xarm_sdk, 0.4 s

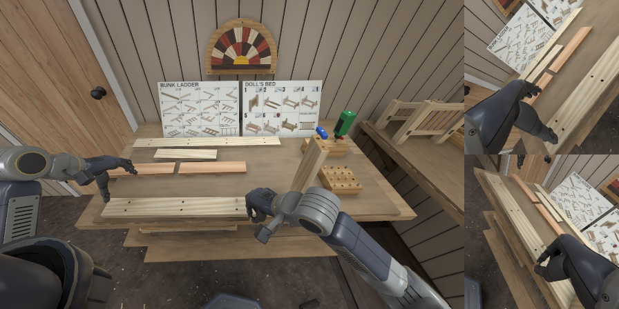R 361 -2 925, -3 10 -99, 72 69 5, 0, tips 15 37 125, 16 55 126, 6 44 67, -10 42 60, -21 41 54. L 367 423 977, 0 1 -100, -99 14 0, 96, tips 15 9 124, 21 -103 125, 4 -102 126, -12 -103 121, -28 -102 103. Base. Head 10 44. Camera 113 16 1417, 71 13 -69, 18 -98 0
right.set_servo_cartesian([360.7, -1.8, 924.5, 176.9, -5.4, 134.0])
right.set_gripper_position(0)
right.move_thumb(15.2, 36.7, 124.7)
right.move_index(16.0, 54.8, 126.4)
right.move_middle(6.2, 44.0, 67.0)
right.move_ring(-9.8, 41.5, 59.9)
right.move_little(-21.1, 40.8, 54.3)
left.set_servo_cartesian([366.7, 423.0, 977.1, -180.0, 0.3, -98.1])
left.set_gripper_position(850)
left.move_thumb(15.1, 9.2, 124.0)
left.move_index(20.7, -102.6, 125.2)
left.move_middle(4.1, -101.9, 125.6)
left.move_ring(-12.3, -102.9, 121.3)
left.move_little(-28.3, -102.3, 103.5)
base.move(0.0, 0.0, 0.0)
head.move(10.4, 43.7)

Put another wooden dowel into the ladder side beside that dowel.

right.set_servo_cartesian([410.4, 49.8, 901.7, 179.7, -0.4, 127.4])
right.set_gripper_position(4)
right.move_thumb(16.6, 45.0, 122.0)
right.move_index(18.0, 45.0, 122.5)
right.move_middle(6.2, 44.0, 65.4)
right.move_ring(-9.8, 42.0, 58.4)
right.move_little(-21.1, 40.8, 52.7)
left.set_servo_cartesian([366.9, 423.3, 977.1, -180.0, 0.3, -98.2])
left.move_thumb(15.2, 9.1, 124.1)
left.move_index(20.7, -101.7, 125.2)
left.move_middle(4.2, -101.7, 125.5)
left.move_ring(-12.3, -103.0, 121.2)
left.move_little(-28.3, -102.3, 103.6)
